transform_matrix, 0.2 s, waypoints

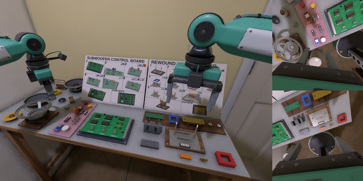R 501 9 246, 0 0 -100, 0 -100 0, 110. L 420 549 195, 0 0 -100, -42 -91 0, 51. Base. Camera 138 37 478, 80 33 -50, 38 -92 0
right matrix: 1.000 -0.001 -0.003 0.501 -0.001 -1.000 -0.002 0.009 -0.003 0.002 -1.000 0.246; gripper: 0.110
left matrix: 0.906 -0.423 0.002 0.420 -0.423 -0.906 -0.002 0.549 0.002 0.001 -1.000 0.195; gripper: 0.051
base: 0.000 0.000 0.000

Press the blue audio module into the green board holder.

right matrix: 1.000 -0.001 -0.002 0.501 -0.001 -1.000 -0.001 0.008 -0.002 0.001 -1.000 0.246
left matrix: 0.719 -0.695 0.006 0.412 -0.695 -0.719 0.007 0.552 0.000 -0.009 -1.000 0.144
